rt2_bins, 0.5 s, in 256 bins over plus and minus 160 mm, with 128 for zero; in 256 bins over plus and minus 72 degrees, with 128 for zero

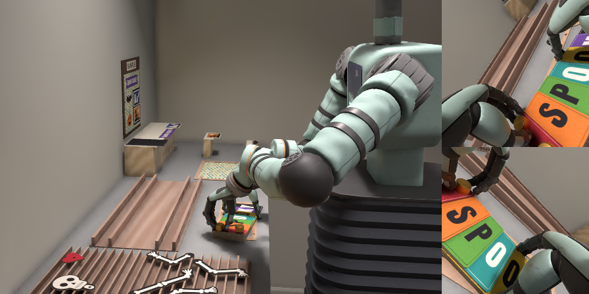R 358 -21 8, 2 0 -100, 99 -15 2, 80, tips 13 -7 104, 17 86 105, 3 86 105. L 405 109 30, 0 0 -100, -91 42 0, 21, tips 12 -24 105, 20 -61 105, 5 -55 105. Base. Camera 317 1201 505, 8 -97 -25, -100 -9 2

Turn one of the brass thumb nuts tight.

0 128 128 128 128 128 128 48 128 128 128 128 128 128 128 128 128 129 128 129 128 128 90 252 129 124 127 128 131 128 128 129 127 128 128 128
